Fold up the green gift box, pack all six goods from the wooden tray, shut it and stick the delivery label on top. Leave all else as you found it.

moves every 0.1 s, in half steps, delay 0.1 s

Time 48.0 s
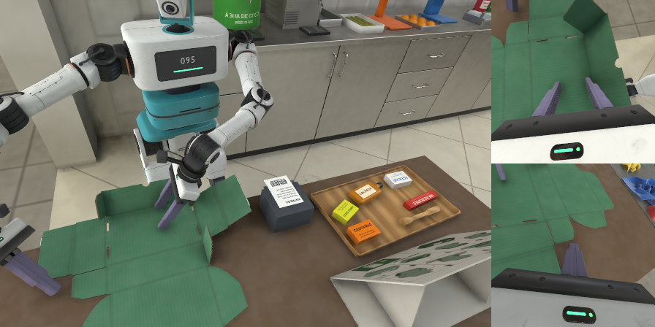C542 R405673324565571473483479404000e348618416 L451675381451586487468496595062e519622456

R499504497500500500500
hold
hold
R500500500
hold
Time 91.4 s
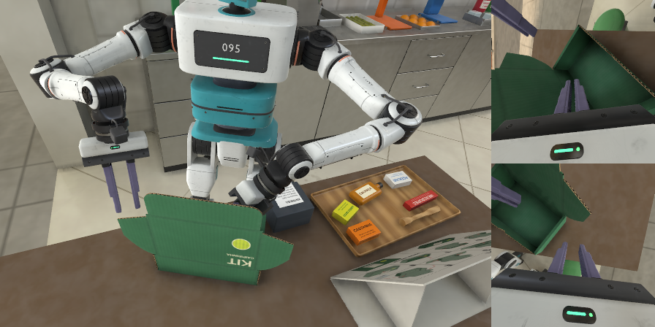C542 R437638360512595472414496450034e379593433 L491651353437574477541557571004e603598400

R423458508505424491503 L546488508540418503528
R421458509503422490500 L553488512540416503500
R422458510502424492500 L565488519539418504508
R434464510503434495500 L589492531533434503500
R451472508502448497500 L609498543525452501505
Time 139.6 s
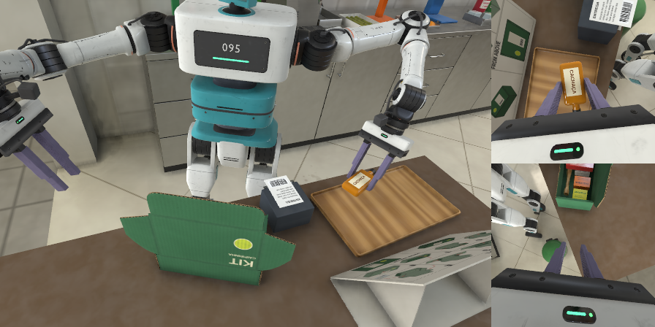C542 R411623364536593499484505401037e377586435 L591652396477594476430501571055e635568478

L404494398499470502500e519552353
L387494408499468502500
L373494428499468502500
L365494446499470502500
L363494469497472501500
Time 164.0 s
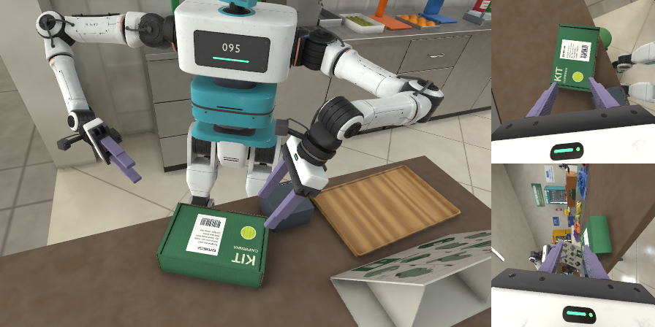C542 R439636385573509432503599517052e363584484 L521632355460591494488501599077e609583402

hold
hold
hold
hold
hold
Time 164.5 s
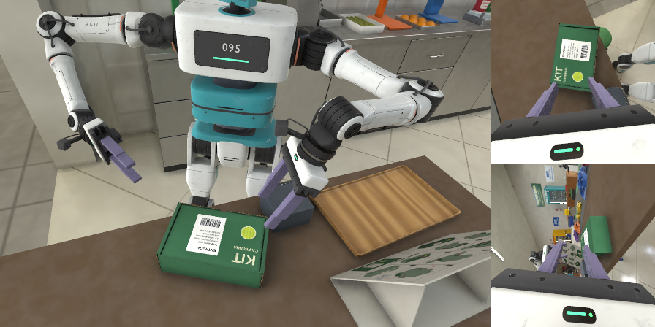C542 R439636385573509432503599517052e363584484 L521632355460592494488501599077e609583402

done
